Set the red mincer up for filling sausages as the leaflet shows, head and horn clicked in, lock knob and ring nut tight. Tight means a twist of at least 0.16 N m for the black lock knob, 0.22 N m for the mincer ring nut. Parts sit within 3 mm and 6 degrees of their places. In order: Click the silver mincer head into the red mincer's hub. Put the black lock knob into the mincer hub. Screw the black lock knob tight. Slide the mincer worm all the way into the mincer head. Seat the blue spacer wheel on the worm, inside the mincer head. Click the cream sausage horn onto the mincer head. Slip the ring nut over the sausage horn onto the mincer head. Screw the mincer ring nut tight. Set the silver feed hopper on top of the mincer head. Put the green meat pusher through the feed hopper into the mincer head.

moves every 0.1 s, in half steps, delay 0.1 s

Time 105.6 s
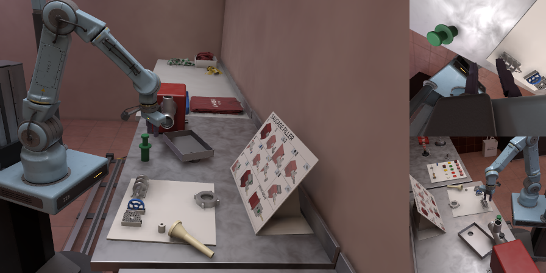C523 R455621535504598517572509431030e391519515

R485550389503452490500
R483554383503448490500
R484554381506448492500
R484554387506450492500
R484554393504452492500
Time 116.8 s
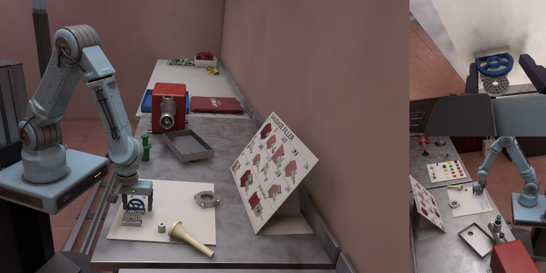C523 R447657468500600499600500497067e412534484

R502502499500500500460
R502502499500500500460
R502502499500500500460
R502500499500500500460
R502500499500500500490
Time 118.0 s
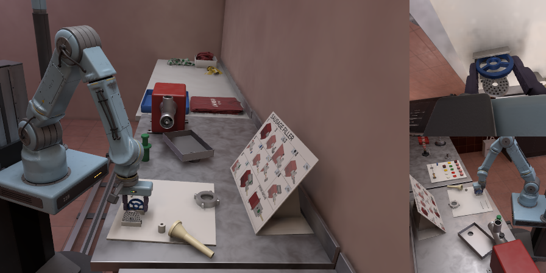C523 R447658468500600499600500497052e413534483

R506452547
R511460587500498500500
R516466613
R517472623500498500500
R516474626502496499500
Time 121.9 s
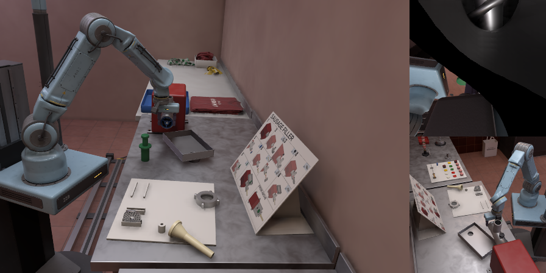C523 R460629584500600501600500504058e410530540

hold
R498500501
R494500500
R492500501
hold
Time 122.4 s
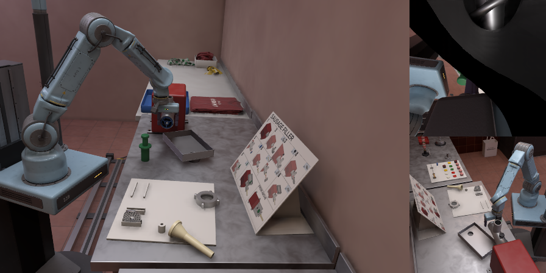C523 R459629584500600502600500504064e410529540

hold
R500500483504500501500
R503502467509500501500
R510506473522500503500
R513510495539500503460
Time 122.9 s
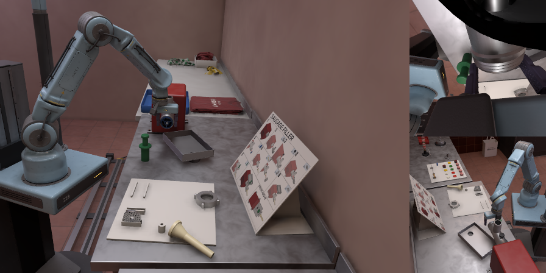C523 R459629580500600505600500504064e409528537

R518512502549500502460e528506440
R520510502552500503460e535512435
R520510502554500503460e545522423
R522510501554502503460e553532414
R517508500549502502500e555542409
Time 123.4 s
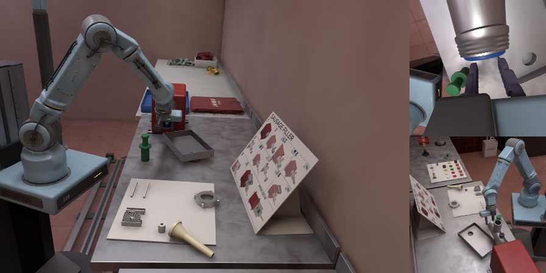C523 R464632580497586550600500505019e420533515

R516506503540500501500e550546413
R508502512528500501500e537538443
R503502522515500501500
R499500528
R500500525
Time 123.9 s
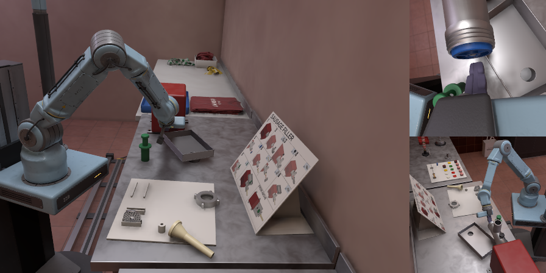C523 R467633583497570572600500505000e429541504

R500498523
R498498520
hold
hold
R499502509
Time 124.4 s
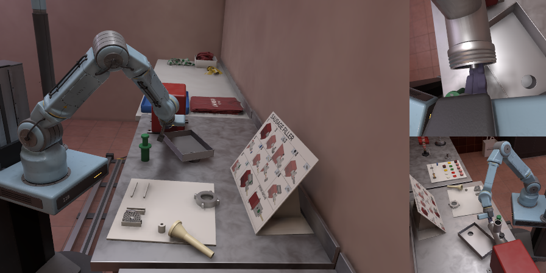C523 R467632586497570572600500504000e429541506

hold
hold
R499502492
R500502477
R501502466
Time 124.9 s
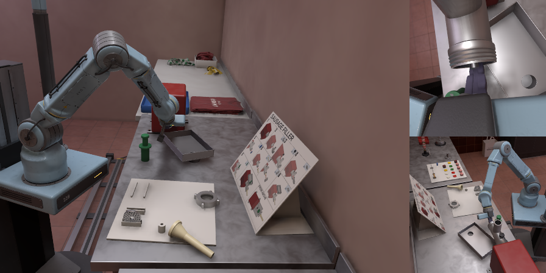C523 R467633585497570572600500505000e429541505

R502500470
R500500483
R500500494
hold
hold
B501497500
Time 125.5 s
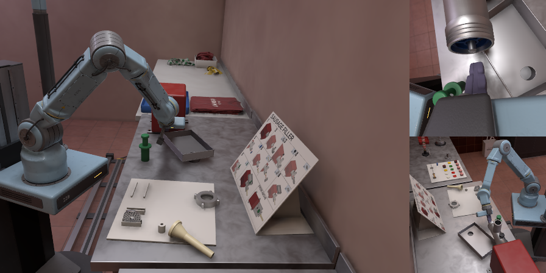C523 R467633580497570572600500505000e428540501

B505488500
B511475500
B516463500
B519453501
B522447501
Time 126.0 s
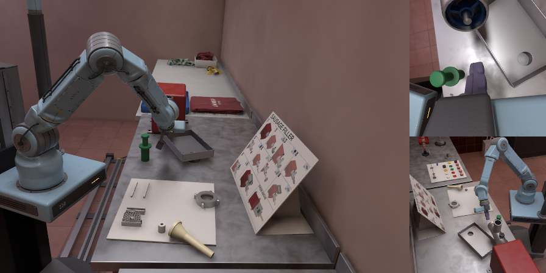C523 R468633567497570572600500505000e428540491

B523446500
B522446500
B521451501
B518459501
B513468500
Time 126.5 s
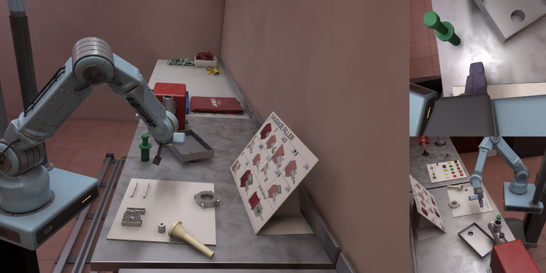C523 R469633533496570572600500505000e430540454

B508481500
hold
hold
hold
hold
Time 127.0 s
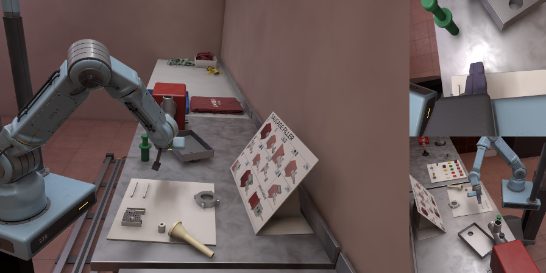C523 R469633528496570572600500505000e430540449

hold
hold
R505502479497494499540
R513506453492488496540
R522508423487480494540
R527510402484474491538
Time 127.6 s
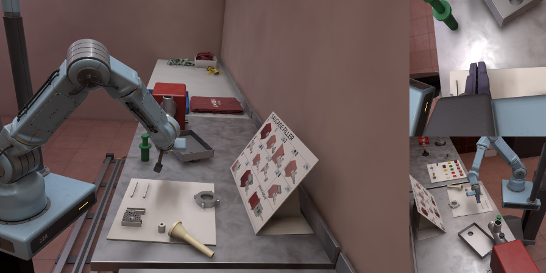C523 R471634521493573569599498511012e429540448

R533512387483470489500
R533514383482468489500
R534516378480468490500
R535514380480468490500e506512481
R535514380482468489500e508514480
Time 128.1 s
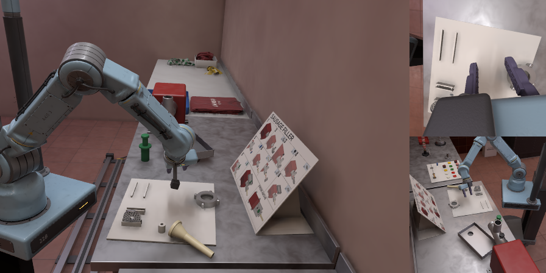C523 R480637489484584551591493540044e430542440

R536514378482466489500
R536514378479468488500
R535514382479468488500
R537512379482468489500
R539512379482468489500
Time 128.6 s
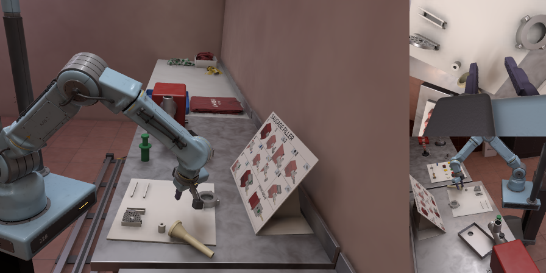C523 R489641455481594529574495567044e432548433

R534516385482468489500
R529518401484472491500e509530465
R518526437489482493500e509526471
R505530477495494498500e508516487
R499522498497498499500
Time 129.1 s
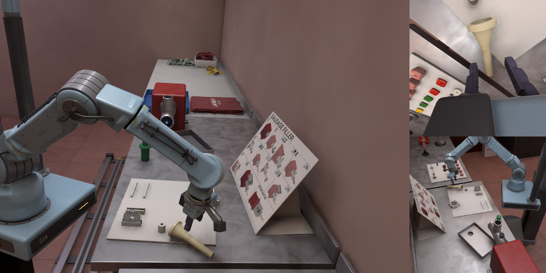C523 R496646430483598512556500583044e435555425

R498510501
hold
hold
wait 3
R501500502
hold
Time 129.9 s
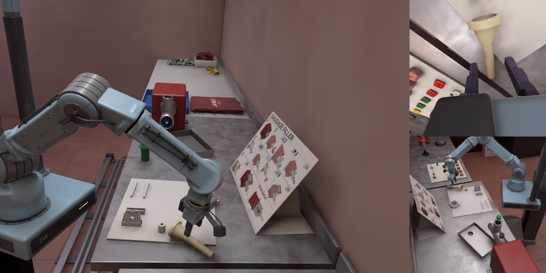C523 R496648430484598511556500583044e435555425

hold
hold
R498518507500500500491
R496534514499500498500
R496542518
R495540516497502499500
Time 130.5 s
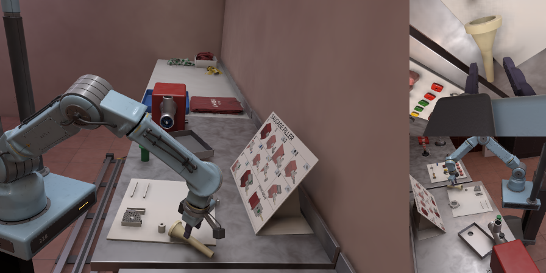C523 R496652432484598511556500583037e436556425

R496538512
R497528510
R499514504
hold
hold
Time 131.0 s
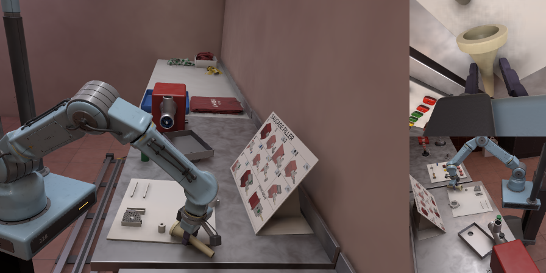C523 R495660435485598510557500582035e439559426

R500500500500500500465
hold
hold
hold
hold
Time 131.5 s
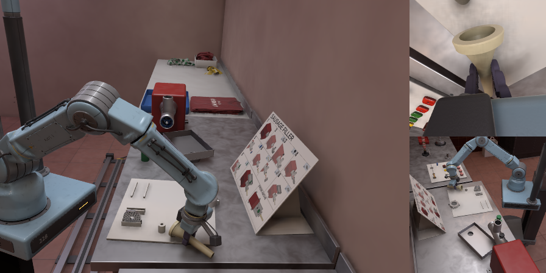C523 R495660435485598510557500582020e439559426

hold
hold
hold
R500484500
R500466500
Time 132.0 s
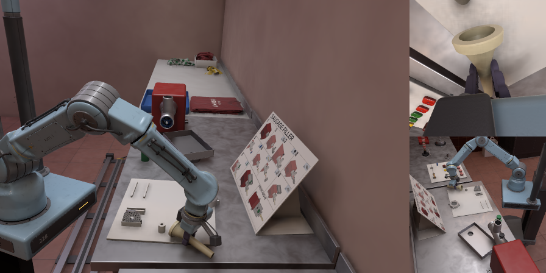C523 R495660435485598510557500582020e439559426

R500448500
R500440500
R500450500
R500466500
R502482499
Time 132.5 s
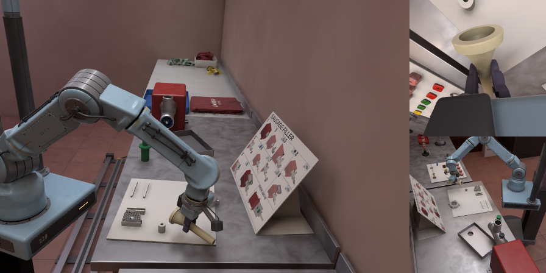C523 R495648435485598510557500582020e435553428

hold
R500500500
hold
B499501500
B497506500
B494516500
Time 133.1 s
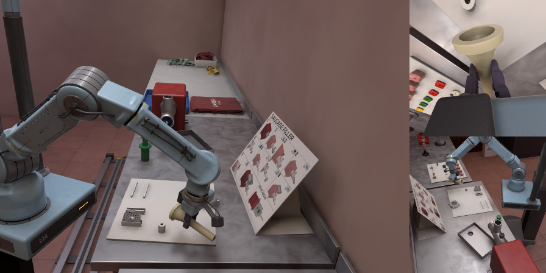C523 R495645436485598510557500582020e434552429

B489527500
B484537500
B481546501
B478553501
B476556500
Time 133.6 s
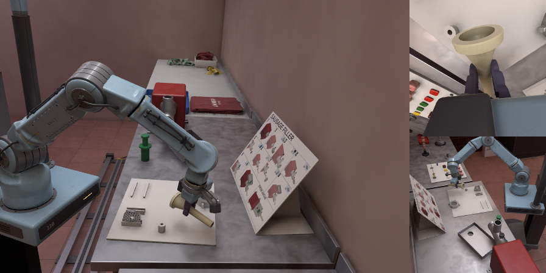C523 R494645456485598510557500582020e433552452

B476558500
B476559500
B476557501
B478552501
B482545500
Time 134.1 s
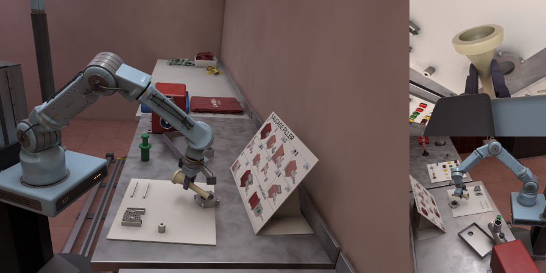C523 R493645488485598510557501582020e432552480

B485537500
R499500498502500499500 B488528500
R499500498 B493517500
hold
hold
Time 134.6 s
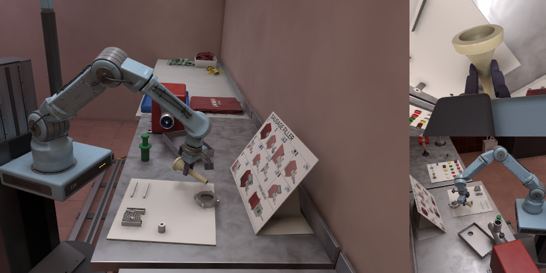C523 R492645508485598510557500582020e431552500

hold
hold
hold
hold
R500478500
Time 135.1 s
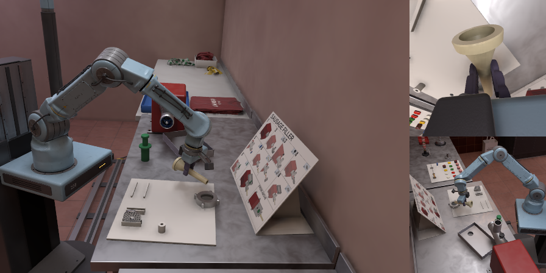C523 R492645508485598511557500582020e431552500

R496458508500504500500
R480454539497520497500
R462464573492538496500
R448472594490550495500
R443478604490556495500
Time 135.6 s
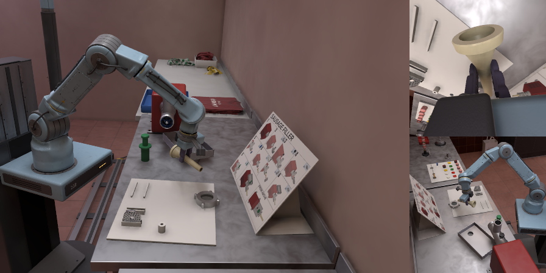C523 R486636519489599510572501569020e425543506

R442482607490558495500
R444482606488558496500
R443480604487558494500
R443480604489556493500
R456486598492542496500
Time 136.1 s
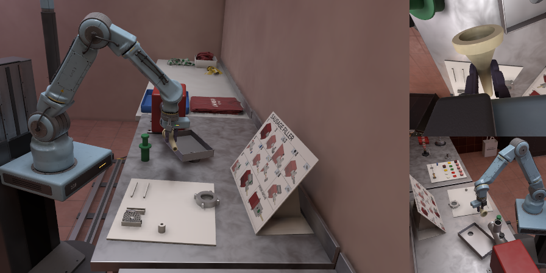C523 R469630551499600502599501517020e410527532

R471492588495528498500
R486496568
R494498544500504500500
R502500523
R501500510
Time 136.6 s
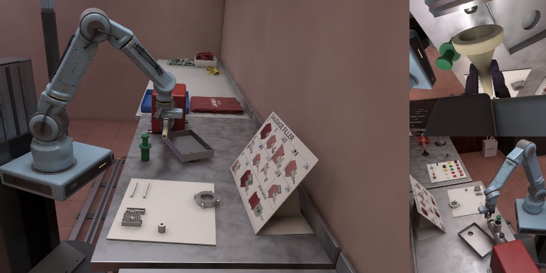C523 R465629567500600500600500504020e408526540

hold
R500500500
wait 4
R501502497
hold
R499500498
hold
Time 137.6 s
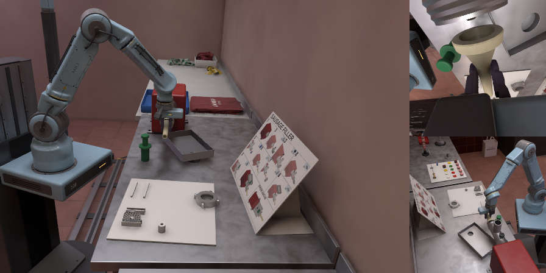C523 R465629568500600500600500504020e408526541

hold
R499500511
R497498522500498500500
R496498527
R498500526
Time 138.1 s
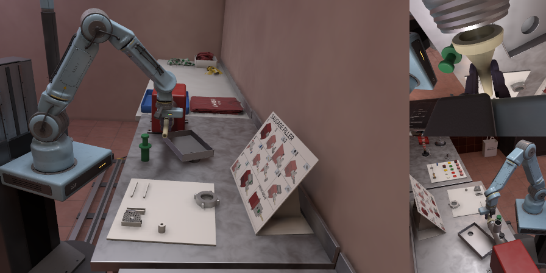C523 R465629570500600500600500504020e409526542

R500500523
R500498523
R499498515
R499498511
R500498500
